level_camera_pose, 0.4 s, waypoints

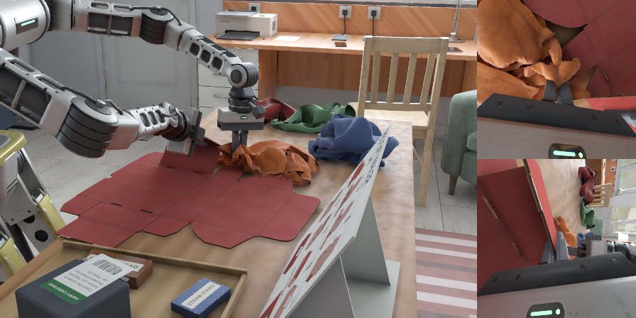R -89 451 1318, 38 51 77, 22 -86 46, 2. L 3 497 1332, -5 100 -8, -95 -7 -29, 6. Base. Camera 534, 0 35 93, 100 -1 0
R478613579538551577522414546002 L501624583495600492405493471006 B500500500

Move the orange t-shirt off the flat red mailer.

R477613579538551577523414546000 L505624585495600492405493471004
